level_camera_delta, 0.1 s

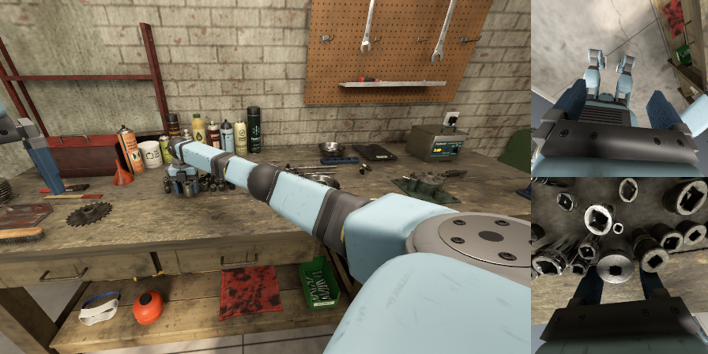R -308 459 730, 0 100 0, 99 0 12, 58. L -263 116 163, 0 100 0, 63 0 78, 94. Camera 499, 0 49 87, 100 0 0

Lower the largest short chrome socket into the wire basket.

R500502503500500500500 L500500500
